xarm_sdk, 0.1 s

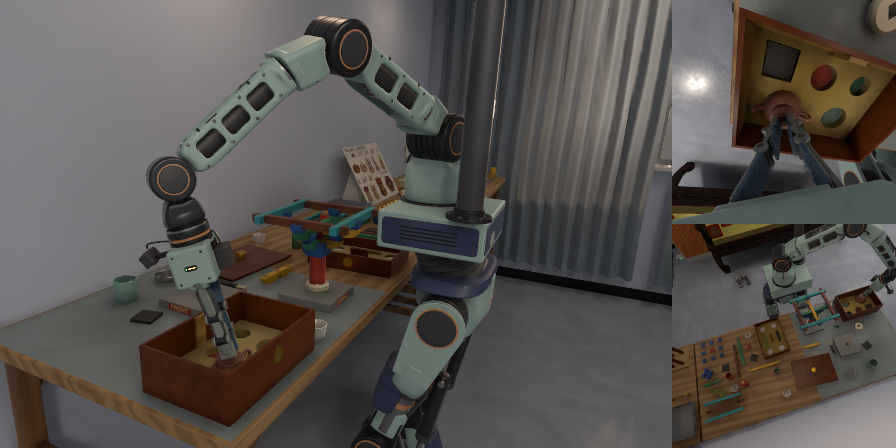R 214 515 887, -23 -13 -96, 51 -86 0, 12. Base. Camera -245 1054 1273, 43 -87 -25, -89 -45 3
arm.set_servo_cartesian([214.4, 514.9, 886.8, -179.9, 15.3, 30.9])
arm.set_gripper_position(76)
base.move(0.0, 0.0, 0.0)

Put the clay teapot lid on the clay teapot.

arm.set_servo_cartesian([214.3, 514.8, 884.3, -179.9, 15.3, 30.9])
arm.set_gripper_position(0)
base.move(0.0, 0.2, 0.0)
